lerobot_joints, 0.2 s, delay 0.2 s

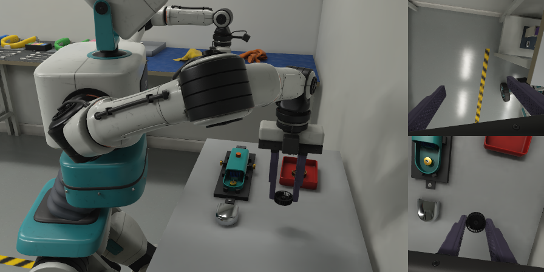R joints 122 36 -120 101 -66 77 -19, 459 -182 901, 0 -1 -100, 96 -27 0, 40. L joints -16 109 21 103 109 -90 19, 387 454 940, 0 0 -100, 0 -100 0, 128. Torso joints 267. Base. Camera 224 -868 1373, 7 90 -43, 100 -7 1
{"right_j1.pos": 122.4, "right_j2.pos": 36.3, "right_j3.pos": -120.3, "right_j4.pos": 101.1, "right_j5.pos": -66.4, "right_j6.pos": 76.7, "right_j7.pos": -19.3, "right_grip.pos": 31, "left_j1.pos": -15.6, "left_j2.pos": 109.1, "left_j3.pos": 21.0, "left_j4.pos": 102.5, "left_j5.pos": 108.9, "left_j6.pos": -90.3, "left_j7.pos": 18.7, "left_grip.pos": 100, "t1.pos": 266.9, "forward.pos": 0.0, "left.pos": 0.0, "turn_left.pos": 0.0}

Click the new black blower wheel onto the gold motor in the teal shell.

{"right_j1.pos": 123.9, "right_j2.pos": 27.0, "right_j3.pos": -117.1, "right_j4.pos": 108.6, "right_j5.pos": -63.6, "right_j6.pos": 72.5, "right_j7.pos": -4.2, "right_grip.pos": 22, "left_j1.pos": -15.5, "left_j2.pos": 109.0, "left_j3.pos": 21.0, "left_j4.pos": 102.5, "left_j5.pos": 108.8, "left_j6.pos": -90.3, "left_j7.pos": 18.7, "left_grip.pos": 100, "t1.pos": 267.4, "forward.pos": -0.2, "left.pos": 0.0, "turn_left.pos": 0.0}
